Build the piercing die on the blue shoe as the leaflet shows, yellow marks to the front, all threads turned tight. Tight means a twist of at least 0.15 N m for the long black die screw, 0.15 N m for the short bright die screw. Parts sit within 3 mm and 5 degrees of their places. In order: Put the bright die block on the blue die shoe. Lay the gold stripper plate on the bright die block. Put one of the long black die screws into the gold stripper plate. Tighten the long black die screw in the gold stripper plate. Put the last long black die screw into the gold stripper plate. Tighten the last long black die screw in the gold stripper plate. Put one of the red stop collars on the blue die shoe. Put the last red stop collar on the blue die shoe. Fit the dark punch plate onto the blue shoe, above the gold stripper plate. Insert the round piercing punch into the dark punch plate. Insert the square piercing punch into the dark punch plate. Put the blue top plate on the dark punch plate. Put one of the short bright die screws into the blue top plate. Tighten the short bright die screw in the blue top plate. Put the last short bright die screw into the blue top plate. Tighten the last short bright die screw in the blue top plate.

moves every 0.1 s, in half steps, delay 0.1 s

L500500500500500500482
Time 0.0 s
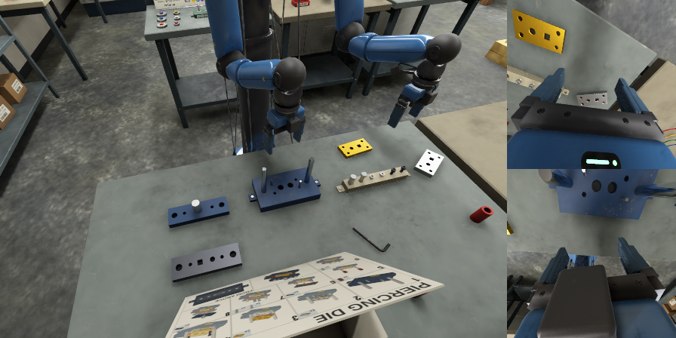C551 R520635385500600500413500451094e480601449 L623635411500600500588500548094e586595479

R500494500496500499500 L505500504500494500500
R501482498493500496500 L512502508500486500500
R499470496490502492500 L526504517500468500500
R495456490486504491500 L541508528500448500500
R482454477485508493500 L554512539500430500500
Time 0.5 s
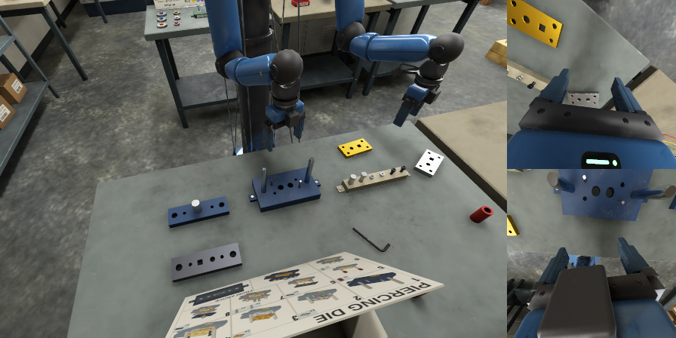C551 R520630384504600494412501452094e479601451 L627635414500600500577500564076e587595480

R466462461489514496500 L564514549500418500500
R448476447492520497500 L566514554500414500500
R430490437496526501500 L564514555501412498500
R418498437499530502500 L561514556501412498500
R412500441501530503500 L558514559501412498500
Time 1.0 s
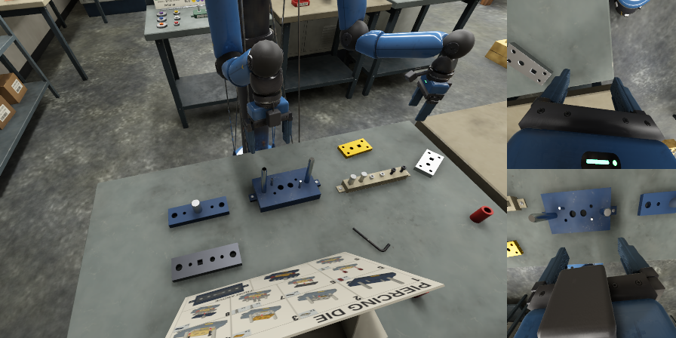C551 R506623371505599485405500469094e479601448 L644639428499600500508500600076e591596485

R408502446502530501500 L554514565500412500500
R405506451504528501500 L553514568500412500500
R410510461506526502500 L551512570501410498500
R421514472508522501500 L547512568501412498500
R443516481508516501500 L541514566500418500500
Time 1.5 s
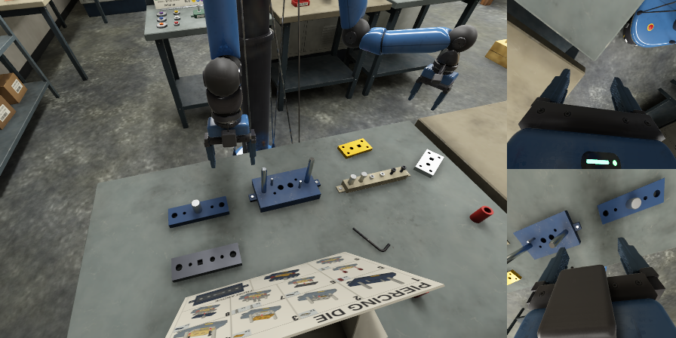C551 R481624358501599489400500495094e477600438 L659643446500600500429500571076e594597491

R466516489506510502500 L535512560500426500500
R484510497504504501500 L527508547501444498500
R496502501 L516504528501466498500
L508502515500482500500
hold
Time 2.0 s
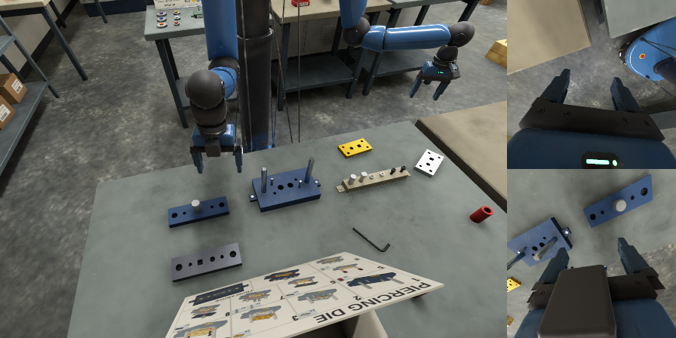C551 R475627356500600493400500501094e476599434 L667646459500600500403500524076e596597495

hold
hold
L500500500
R500500500 B500500499
B501502492
B502506479
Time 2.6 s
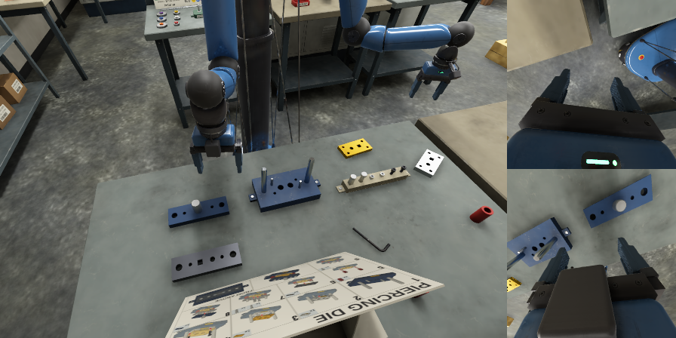C551 R475627356500600493400500501094e476599434 L667646459500600500403500524076e596597495

B504510464
B505513452
B506515442
B507517435
B508518431
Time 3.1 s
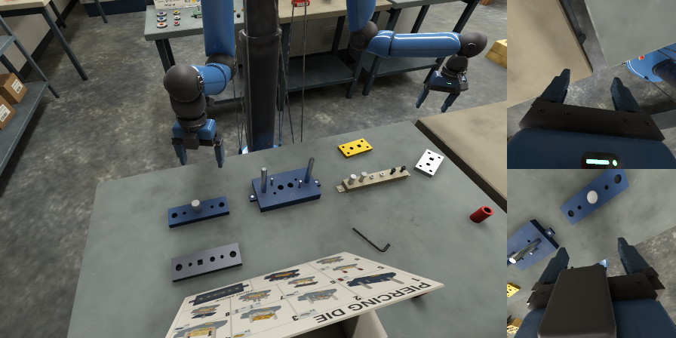C551 R460627364499600493401500516094e472599441 L665646437500600500408500538076e601597484

B508518429
B507517430
B507516435
B506515443
B505512452
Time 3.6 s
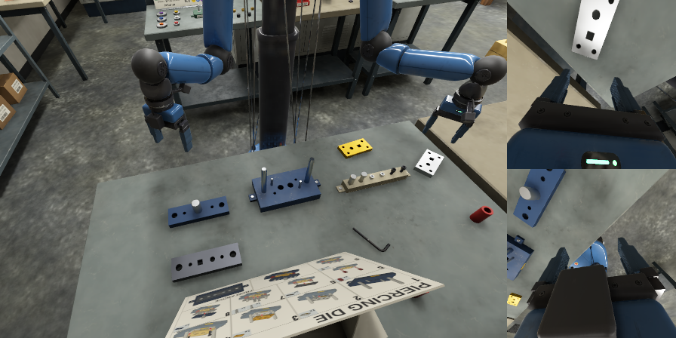C551 R434627385497600493410500543094e468599456 L652646397500600500422500563076e604597458

B503509463
B502506477
B501502491
hold
hold
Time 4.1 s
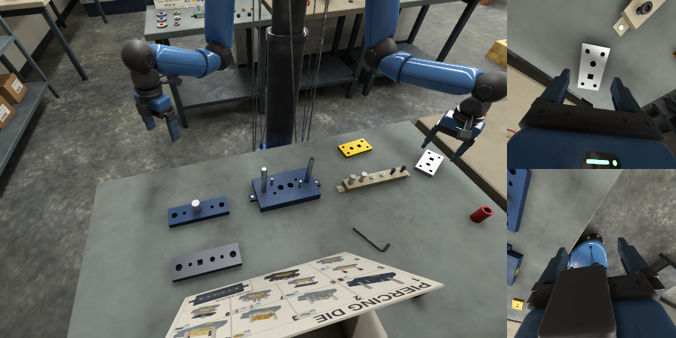C551 R427627394496600494415500552094e468599461 L645646384500600500429500570076e603597451

hold
hold
hold
E507500
E524500
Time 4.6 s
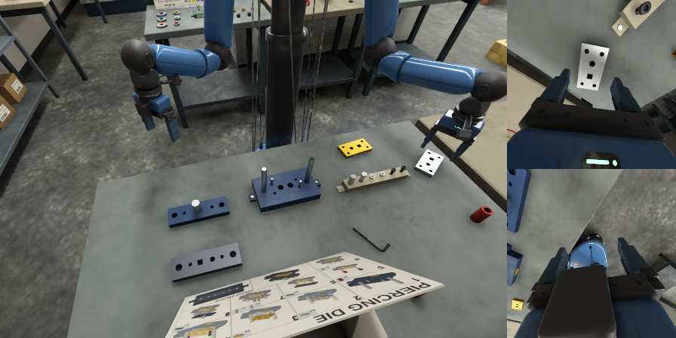C551 R427627394496600494415500552094e468599461 L645646384500600500429500570076e603597452

E541500
E544500
E531500
hold
hold
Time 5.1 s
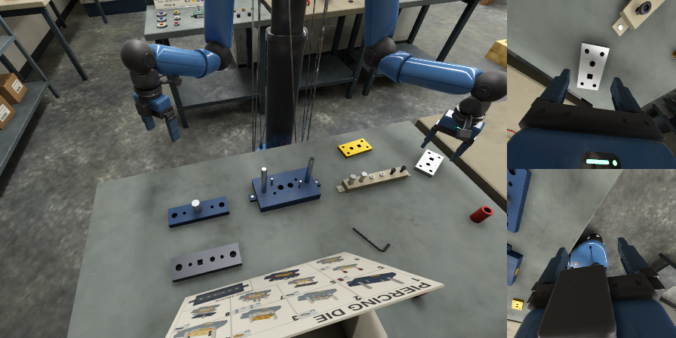C551 R427627394496600494415500552094e468599460 L645646384500600500429500570076e603597452

hold
hold
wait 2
L502508502
L502516502
L502524502
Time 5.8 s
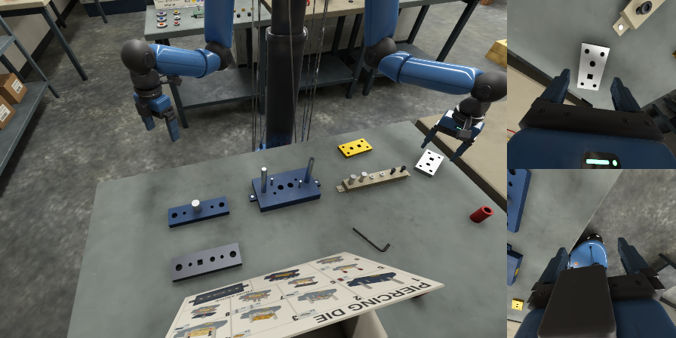C551 R427627394496600494415500552094e468599461 L645647384500600500429500570076e603597452

L502528502
L502520500
L500510500
L500502500
hold
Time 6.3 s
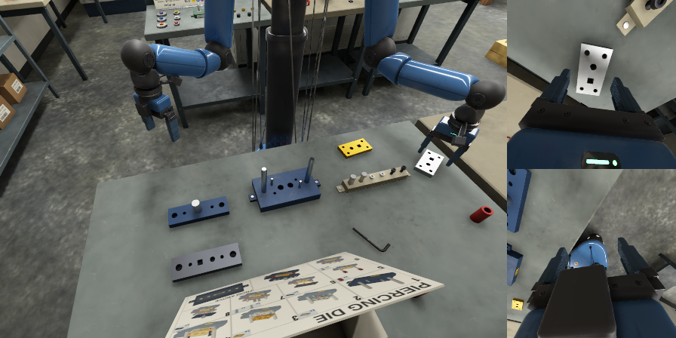C551 R427627394496600494415500552094e468599461 L646652384500600500429500570076e603597452

hold
L500504500
L500508500
L500518502
L500526502
L500528500498498498500
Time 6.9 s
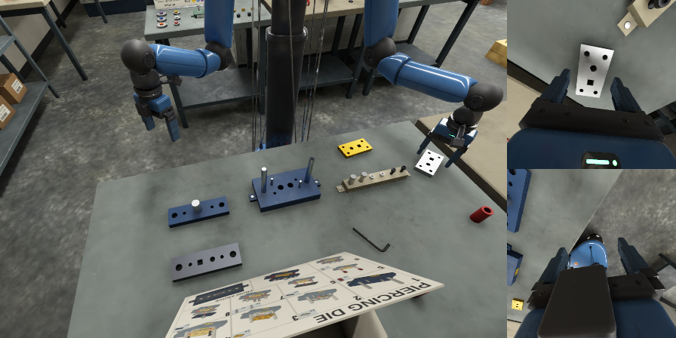C551 R427627394496600494415500552094e468599461 L646656385500600500429500570076e603597452

L500526500
L500518500500500500500
L500510500
hold
hold
